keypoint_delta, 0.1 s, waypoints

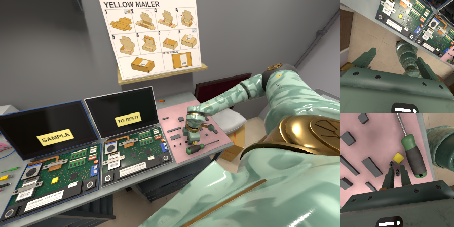R 108 559 329, 0 100 -1, 11 -1 -99, 18. L -438 207 40, 0 100 0, 81 0 59, 110. Base. Head -36 46. Camera 586, 0 72 69, 100 0 0

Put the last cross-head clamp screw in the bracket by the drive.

R500500500501499482498499518 L500500500 B500500500 E501500
